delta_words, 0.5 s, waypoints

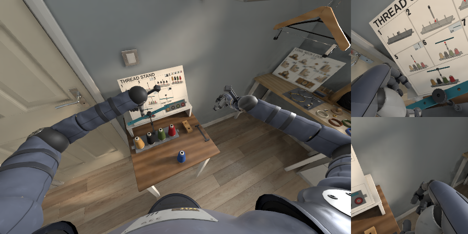R 232 495 500, -52 82 24, 41 0 91, 19, tips 17 23 106, 17 71 107, 7 43 74, -10 40 65, -21 40 59. L -202 493 441, 0 100 0, 66 0 -75, 26, tips 15 -18 125, 15 -75 125, 6 -44 74, -10 -40 66, -21 -39 60. Base. Camera 765, 0 77 63, 100 0 0

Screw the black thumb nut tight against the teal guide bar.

R right 0 open 1t500500501i500500501m500500500r500500500l500500500 L right 40 down 9 away 19 ccw 16t500500499m500500500r500500500l500500500 B500500500
